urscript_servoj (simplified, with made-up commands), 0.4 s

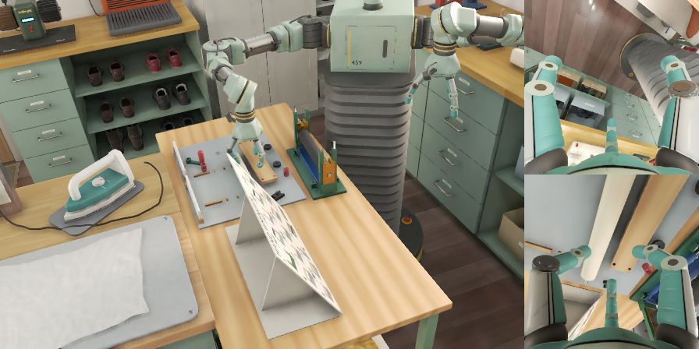R joints 94 53 -94 91 -122 109 71, 522 -340 993, -2 0 -100, -39 92 0, 67, tips 0 -42 147, 36 21 147, -36 21 147. L joints 109 47 -81 117 -115 130 -62, 400 210 1154, 0 0 -100, 0 -100 0, 142, tips 0 82 147, 71 -41 147, -71 -41 147. Torso joints 399. Base. Camera 1751 65 1875, -77 -23 -59, -23 97 -9
right: servoj([1.6351, 0.9181, -1.6438, 1.5960, -2.1369, 1.8959, 1.2332])
right: rq_move(134)
right: set_thumb([0.000, -0.042, 0.147])
right: set_index([0.036, 0.021, 0.147])
right: set_middle([-0.036, 0.021, 0.147])
left: servoj([1.9004, 0.8126, -1.4163, 2.0478, -1.9999, 2.2681, -1.0886])
left: rq_move(0)
left: set_thumb([0.000, 0.082, 0.147])
left: set_index([0.071, -0.041, 0.147])
left: set_middle([-0.071, -0.041, 0.147])
set_torso([0.399])
set_base([0.000, 0.000, 0.0000])

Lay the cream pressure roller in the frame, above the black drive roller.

right: servoj([1.6123, 0.9722, -1.6565, 1.5960, -2.1246, 1.8340, 1.0749])
right: rq_move(133)
right: set_index([0.037, 0.022, 0.147])
set_base([0.000, 0.000, 0.0005])
